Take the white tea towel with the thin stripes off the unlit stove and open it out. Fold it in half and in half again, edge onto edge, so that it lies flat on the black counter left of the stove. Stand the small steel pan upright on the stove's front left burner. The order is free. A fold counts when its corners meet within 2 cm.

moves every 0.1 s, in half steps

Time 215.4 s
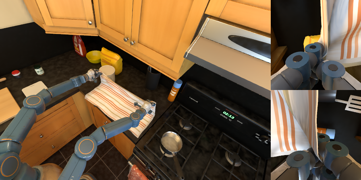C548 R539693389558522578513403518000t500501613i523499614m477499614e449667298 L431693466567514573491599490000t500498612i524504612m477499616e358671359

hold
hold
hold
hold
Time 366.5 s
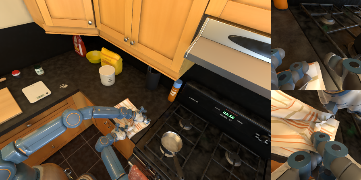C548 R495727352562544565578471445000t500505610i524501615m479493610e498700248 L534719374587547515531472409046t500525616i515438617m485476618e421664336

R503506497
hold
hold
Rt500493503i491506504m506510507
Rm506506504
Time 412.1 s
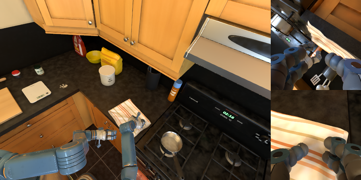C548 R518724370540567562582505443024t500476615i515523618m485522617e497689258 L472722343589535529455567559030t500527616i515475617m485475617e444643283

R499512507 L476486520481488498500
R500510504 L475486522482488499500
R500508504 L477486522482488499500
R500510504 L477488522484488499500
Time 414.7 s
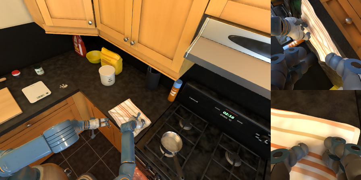C548 R519732374540567563582505443024t500476615i515523618m485522617e494691263 L458714357582544536448583519030t500527616i515475617m485475617e435628297

hold
R501500502
Rm498501500
R500500500
hold
R500500500
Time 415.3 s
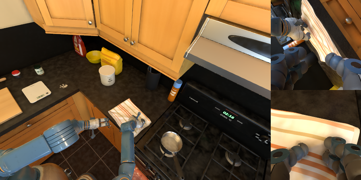C548 R520732375540567563582505443024t500476615i515523618m485522617e493692264 L458714357582544536448583519030t500527616i515475617m485475617e435628297

R502500504
R503500507
R505500511m498502501
R504500514
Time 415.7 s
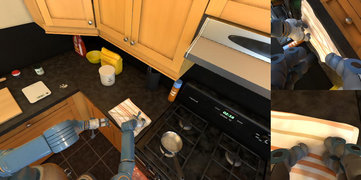C548 R521732377540567563582505443024t500476615i515523618m485522617e492691265 L458714357582544536448583519030t500527616i515475617m485475617e435628297

R504500514
R503500512
R502500508
R502498504
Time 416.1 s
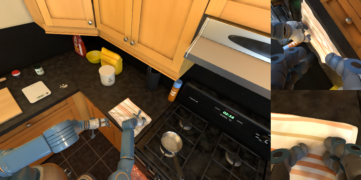C548 R521731379539567563582505443024t500476615i515523618m484523618e490690268 L458714357582544536448583519030t500527616i515475617m485475617e435628297

R501492502m499501500
R500482500
R499468498m501500500
R500462496m501499500
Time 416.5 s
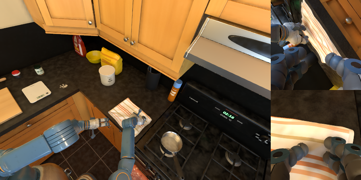C548 R521727379539567563582506443024t500476615i515523618m484524618e491688268 L458714357582544536448583519030t500527616i515475617m485475617e435628297

R500476496
R499494498
hold
hold
R490468483t500496501i500504500m500504500 Lt500504500i500495500m500496500
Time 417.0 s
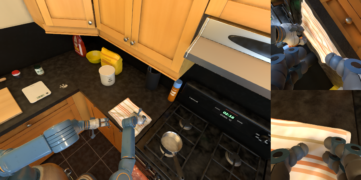C548 R521724378539567563582505443024t500476616i515523618m484523618e492687267 L458714357582544536448583519030t500527616i515475617m485475617e435628297

R481440463t500490501i500510500m500510500e532488463 Lt500510500i500490500m500490500
R472438445t500485500i500515500m500515500e537492447 Lt500515500i500485500m500485500
R465448434t500482500i500518500m500518500e537496441 Lt500516500i500483500m500483500
R459460424t500485500i500516500m500515500
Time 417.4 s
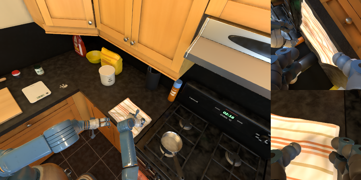C548 R514712366540567563582506443055t500460616i515537618m484538618e499685257 L458714357583544536448583519060t500542616i515460617m485460617e435628297

R453468418
R451478413e527504435
R448484412e522510437
R450490415e516508444
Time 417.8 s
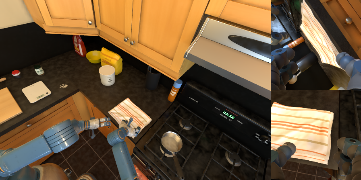C548 R503707347540567563582505443069t500454616i515545618m484544618e506686242 L458714357583544536448583519069t500546616i515455617m485455617e435628297

R453494422e512506450
R461496434e508508459
R469500448
R480500465
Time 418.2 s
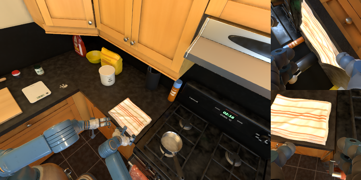C548 R496707334540567563582506443069t500453616i515545618m484545618e508687233 L458714356583544536448583519069t500547616i515455617m485455617e435628297

R488500479
hold
hold
hold
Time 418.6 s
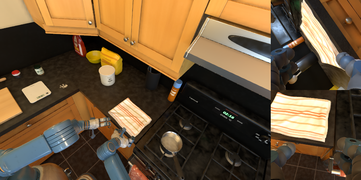C548 R495707332540567563582505443069t500453616i515545618m484545618e508687231 L458714357582544536448583519069t500547616i515455617m485455617e435628298

hold
hold
hold
hold
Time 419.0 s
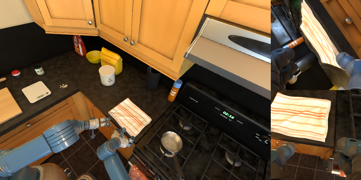C548 R495707332539567563582505443069t500453616i515545618m484545618e508687231 L458714357582544536448583519069t500547616i515455617m485455617e435628297

hold
hold
hold
hold
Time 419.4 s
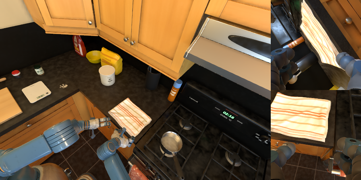C548 R495707332539567563582506443069t500453616i515545618m484545618e508687231 L458714357582544536448583519069t500547616i515455617m485455617e435628297

done
